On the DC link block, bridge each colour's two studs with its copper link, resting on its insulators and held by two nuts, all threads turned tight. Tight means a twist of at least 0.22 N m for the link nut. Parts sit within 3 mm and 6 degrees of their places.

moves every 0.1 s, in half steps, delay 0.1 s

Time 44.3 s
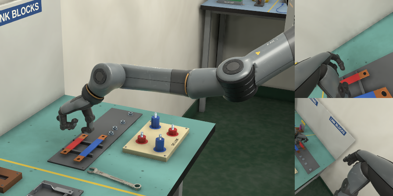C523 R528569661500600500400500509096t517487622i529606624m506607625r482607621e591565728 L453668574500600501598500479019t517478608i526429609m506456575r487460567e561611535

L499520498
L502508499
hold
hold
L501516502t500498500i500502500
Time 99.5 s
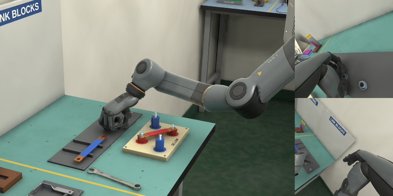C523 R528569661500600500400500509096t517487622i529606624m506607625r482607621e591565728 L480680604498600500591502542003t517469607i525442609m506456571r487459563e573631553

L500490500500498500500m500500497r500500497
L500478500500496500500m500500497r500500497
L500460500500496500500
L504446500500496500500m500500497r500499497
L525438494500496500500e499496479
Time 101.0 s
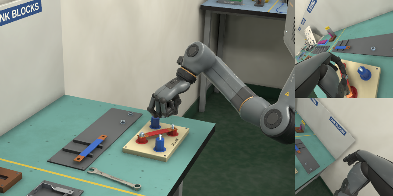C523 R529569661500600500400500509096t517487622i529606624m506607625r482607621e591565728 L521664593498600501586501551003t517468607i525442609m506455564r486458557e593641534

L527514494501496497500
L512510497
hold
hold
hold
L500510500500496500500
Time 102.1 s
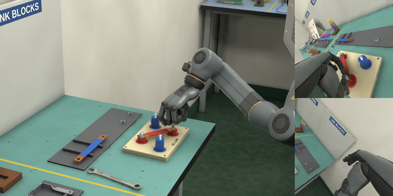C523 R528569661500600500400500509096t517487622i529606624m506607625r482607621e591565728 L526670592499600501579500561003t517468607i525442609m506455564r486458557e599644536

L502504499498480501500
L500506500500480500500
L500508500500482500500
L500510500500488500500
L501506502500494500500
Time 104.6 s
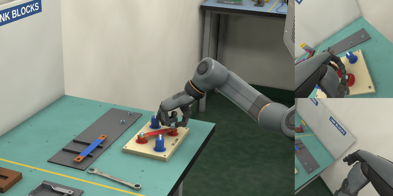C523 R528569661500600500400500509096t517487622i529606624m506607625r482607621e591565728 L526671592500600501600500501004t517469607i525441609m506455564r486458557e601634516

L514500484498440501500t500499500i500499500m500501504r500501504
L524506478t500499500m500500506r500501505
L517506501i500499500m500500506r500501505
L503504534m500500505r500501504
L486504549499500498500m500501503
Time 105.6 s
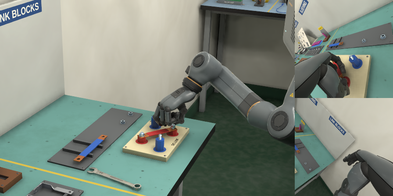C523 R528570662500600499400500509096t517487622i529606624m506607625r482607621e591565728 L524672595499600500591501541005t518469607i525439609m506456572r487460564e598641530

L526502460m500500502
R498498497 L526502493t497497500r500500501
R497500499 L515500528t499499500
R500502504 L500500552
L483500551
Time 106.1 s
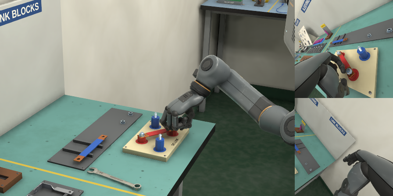C523 R528569660500600500400500509096t517487622i529606624m506607625r482607621e590565728 L529672590499600500591501542005t517468608i525438609m506456574r487460566e602641527

L476504544e467502530
R500500507 L475502509500502500500e479494504
R501498502 L484498475
L501498450
R502498492 L516500443
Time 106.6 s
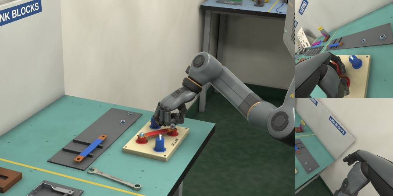C523 R528570662500600499400500509096t517487622i529606624m506607625r482607621e591565728 L524672595499600501591500541005t517469608i525439609m506456574r487460566e598641530

L526502460
R497500495 L528502492
L514500526500498500500
R500500504 L499500550
L483500551e465506539
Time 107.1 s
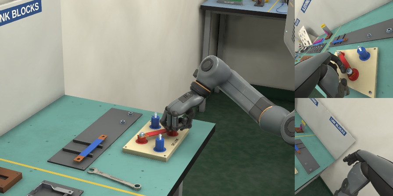C523 R528569660500600500400500509096t517487622i529606624m506607625r482607621e591565728 L529672589499600501591501542004t517469608i525439609m506456574r487460566e603641525

R500502504 L476502544
R502502506 L477500508500502500500
L483500473
R501498494 L501500450
L518500443
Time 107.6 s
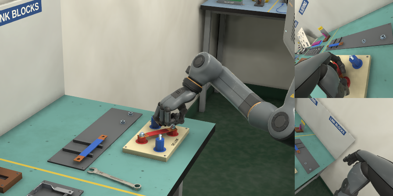C523 R529570662500600499400500509096t517487622i529606623m506607625r482607621e591565728 L524672594499600501591501541007t520471608i525439609m506456574r487460566e599641528

L526502460
R498498494 L525502491
L514500526
L500500552e473508536
R500502507 L483500551
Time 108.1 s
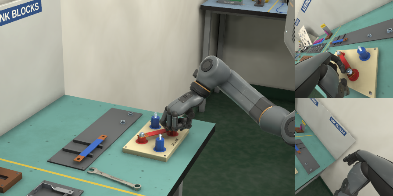C523 R528569660500600500400500509096t517487622i529606624m506607625r482607621e590565728 L529672590498600500591501542005t517469608i525438610m506456574r487460566e602641527

L476502544
L475500506
L485498472
L503500448
R501498494 L518502443
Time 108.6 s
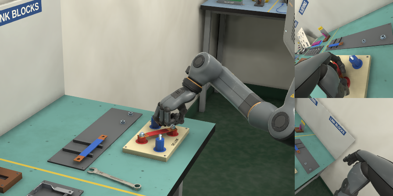C523 R528570662500600499400500509096t517487622i529606624m506607625r482607621e591565728 L524672595499600501591501541005t518469608i525439609m506456574r487460566e598641530

L525502458
R498500494 L525502491
L514500526
R500500504 L500500552e473508536
L483500551
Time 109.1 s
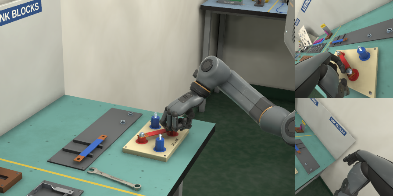C523 R528569660500600500400500509096t517487622i529606624m506607625r482607621e591565728 L529673589499600501591501541004t517469608i525439609m506456574r487460566e604641525

L477502543
R500500504 L475500506
L485498472
R501500494 L501500450
R501500494 L518502443
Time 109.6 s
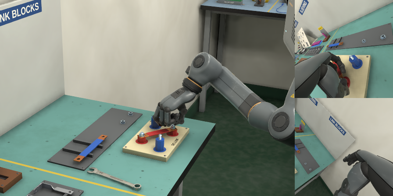C523 R528569662500600499400500509096t517487622i529606624m506607625r482607621e591565728 L524672595499600501591501541005t518469608i525439609m506456574r487460566e598641530

L525502458
R498498494 L527500490
L514500526
R500502504 L500500552e473508536
L484500553
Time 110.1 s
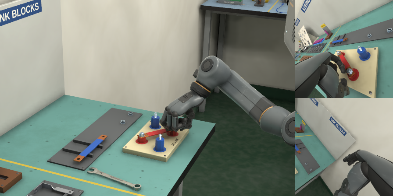C523 R528569660500600500400500509096t517487622i529606624m506607625r482607621e591565728 L529673589499600501591501542005t517469608i525439609m506456574r487460566e604641525

R500500507 L474502545
L475500509i500503498
L485498472i500500499
L503500448
R500500493 L515500445
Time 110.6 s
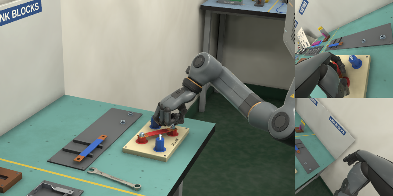C523 R528569662500600499400500509096t517487622i529606624m506607625r482607621e591565728 L524672595499600501591501541005t518469608i525439608m506456574r487460566e598641530

L513498473
R497500492 L506496510t497496499
L501496521t500499500
L499498513
R503500505 L502498506
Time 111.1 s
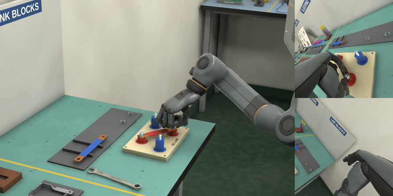C523 R528569660500600500400500509096t517487622i529606624m506607625r482607621e591565728 L526672591499600501591501541004t517468608i525439608m506456574r487460566e601641528

hold
L502500496
L513504483e510494482
R498500501 L521508477
L515506505
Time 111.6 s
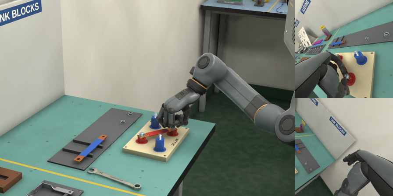C523 R528569661500600500400500509096t517487622i529606624m506607625r482607621e591565728 L527672591499600501591501541004t517468608i525439608m506456574r487460566e602641526

L500502538
L483500548
L475502542i500505499
L475500509
L484498475i500501500
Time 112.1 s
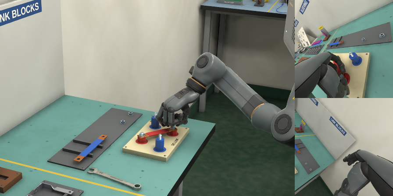C523 R528570661500600499400500509096t517487622i529606624m506607625r482607621e591565728 L525673597499600501591501541005t517469608i525439609m506456574r487460566e598642531

L503500448500500500500e516488462
L518500446
L525502461
R498500497 L526502493
L515500528
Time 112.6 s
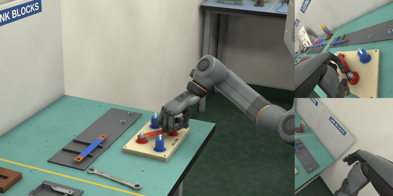C523 R529569661500600500400500509096t517487622i529606624m506607625r482607621e591565728 L527672587499600501591501541005t517469608i525439609m506456574r487460566e603640524

R500500504 L500500552
L483500551
L475500547
R499502510 L486498511
L501494476e506492475
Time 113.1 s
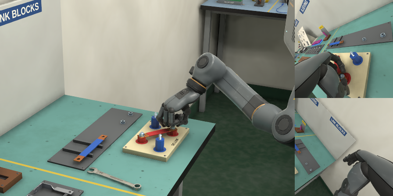C523 R528569660500600500400500509096t517487622i529606624m506607625r482607621e591565728 L526673596499600501591501542005t517469608i525438609m506456574r487460566e599642531

L507496470
R502498489 L503496482
hold
hold
hold
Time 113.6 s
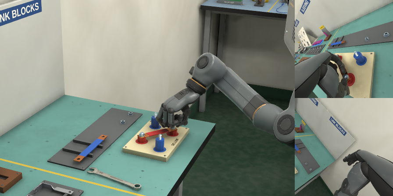C523 R529569660500600500400500509096t517487622i529606624m506607625r482607621e591565728 L526672592499600501591501541005t517469608i525439609m506456574r487460566e600641528

hold
L503502498500474500500
R501498497 L503502498500450500500
L501500502500462500500
hold
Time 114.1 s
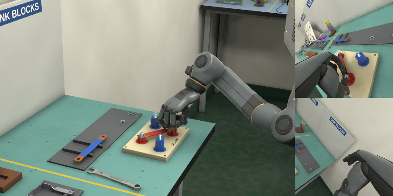C523 R529569660500600500400500509096t517487622i529606624m506607625r482607621e591565728 L527672592499600501582500557005t517469608i525439609m506456574r487460566e600643534

hold
hold
hold
hold
Lt500495500i500505500
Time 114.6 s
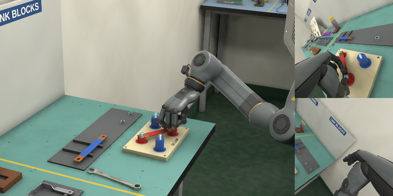C523 R528569661500600500400500509096t517487622i529606624m506607625r482607621e591565728 L527672592499600501579500562005t517469608i525439609m506456574r487460566e600644536

hold
Li500505500
Lt501498498i500503498
L500500500500512500500m500500499r500500499
L498502501500532500500t501496498i500504498m500500498r500500498
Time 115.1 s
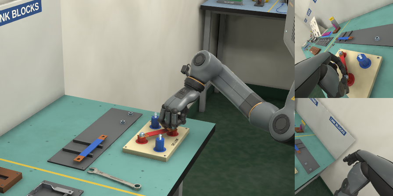C523 R528569661500600500400500509096t517487622i529606624m506607625r482607621e591565728 L527672592499600501579500561000t517466608i525442609m506456574r487460566e600644535

L498502501500548500500e501478445
L499500498500554500500i500505498m500500498
L499502498500556500500
L497502499500554500500t501494497i500506497m500500498r500500498
L497502499500554500500
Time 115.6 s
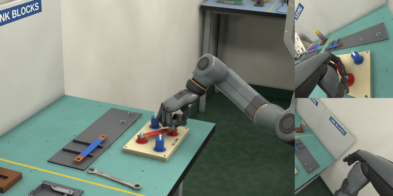C523 R528569661500600500400500509096t517487622i529606623m506607625r482607621e591565728 L526672592499600500597501524000t517466608i525442609m506456572r487460564e601638523

L497502499500554500500e497460447
L497502499500556500500t502492497i500507496m500500499
L497502499502556499500
L497502499502554499500t502491496i499508496m500500499r500499499
L498502501500554500500
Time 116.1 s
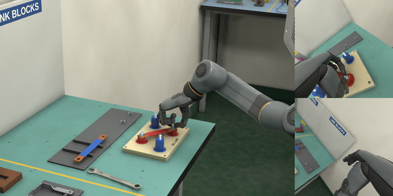C523 R529569661500600500400500509096t517487622i529606624m506607625r482607621e591565728 L526672593500600500595501468000t517466607i525442609m506456570r487460563e599626508

L498502501500554500500t502490496i499510495m500500499
L498502501500554500500
L498502501500554500500t503489495i499510494m500500499r500500499
L498502501500556500500
L498502501500556500500t503487494i499511493m500500499
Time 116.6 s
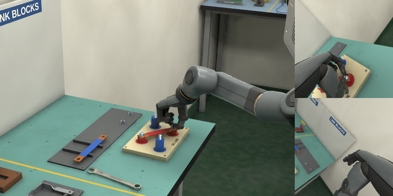C523 R529569661500600500400500509096t517487622i529606624m506607625r482607621e591565728 L526672593500600500570500429000t516466608i525443609m506456569r487459561e594615502

L498502501500554500500
L498502501500554500500t504486493i499512492m500500499r500500499
L498502501500554500500
L498502501499558498500t504485492i499514491m500500499
L498502501499564498500
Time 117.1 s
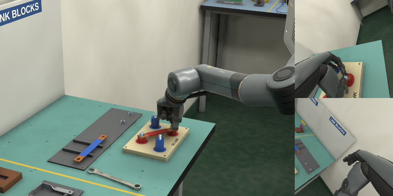C523 R529569661500600500400500509096t517487622i529606623m506607625r482607621e591565728 L526672594500600500525500403000t516466607i525443609m506456568r487459560e584603502

L499502503500566500500
L499502503500568500500t504483491i499515490m500499499r500499499
L499502503500562500500
L499504503500550500500i499516489m500500499r500499499
L499506503500542500500t505482490i499517489m500500499r500500499
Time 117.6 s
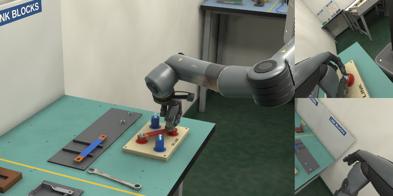C523 R529569661500600500400500509096t517487622i529606624m506607625r482607621e591565728 L526672594500600500467500406000t516466608i525443609m506455566r487458559e574603510

L499506503499538498500
L499508503499538498500t504480489i498518488m500500499r500500499
L501508502497538499500
L501510502498538501500
L501510502500538500500t504479488i498519486m500500499r500500499
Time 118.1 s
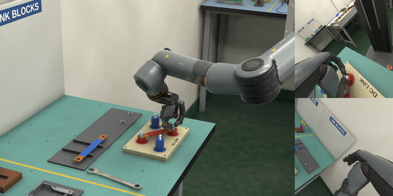C523 R529569661499600500400500509096t517487622i529606624m506607625r482607621e591565728 L526672594500600500435500424000t517466608i525443609m506456565r487458558e568605517

L501510502499540498500
L501510502499540498500t504478487i498520485
L501510502497534499500
L501510502497524499500
L501510502500516500500e490494514
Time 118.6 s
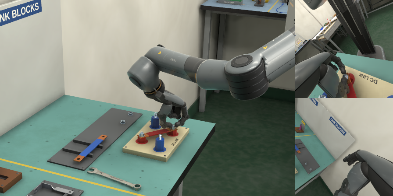C523 R529569661500600500400500509096t517487622i529606623m506607625r482607621e591565728 L527672594500600499413500451001t518466608i525442609m506456564r487458557e563605525

L501510502500514500500e491496513
L500510500499514498500
L500510500499514498500
L500510500497512499500
hold
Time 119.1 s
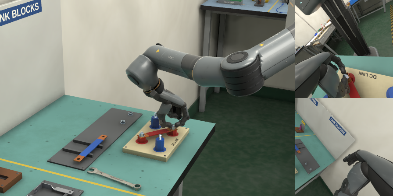C523 R529569661500600500400500509096t517487622i529606624m506607625r482607621e591565728 L527672594500600500408500460001t519467608i525442609m506456564r487458557e562604527

hold
L502510499500516500500
L502510499500528500500
L502510499499522498500
hold
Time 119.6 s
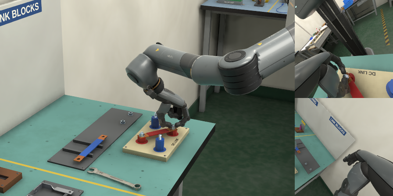C523 R529569661500600500400500509096t517487622i529606624m506607625r482607621e591565728 L527672594500600500404500473002t520467608i525442609m506456564r487458557e560604529

hold
hold
L502510499498514501500
L502510499498528501500
L502510499497534499500
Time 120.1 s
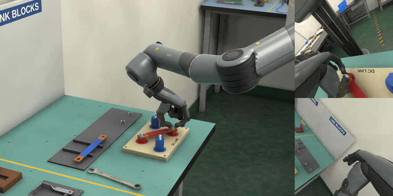C523 R529569661500600500400500509096t517487622i529606624m506607625r482607621e591565728 L527672594499600500401499483002t520467608i525442609m506456564r487458557e559604531

L502510499499530498500
L502510499499520498500
hold
Lt500477488m500499499r500499499
hold
